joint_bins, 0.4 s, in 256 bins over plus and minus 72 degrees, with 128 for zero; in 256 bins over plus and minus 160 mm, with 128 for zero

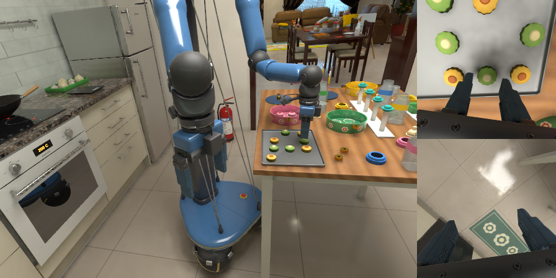R joints 37 29 85 0 -114 -37, 491 -525 201, 0 0 -100, 0 100 0, 94. L joints -24 12 83 0 -96 42, 476 42 52, -1 1 -100, -32 95 1, 42. Torso joints 803. Base. Camera 800 -799 519, -63 61 -48, 73 68 -10

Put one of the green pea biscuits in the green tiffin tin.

128 128 128 128 128 128 255 128 128 127 128 130 128 115 128 128 128 128
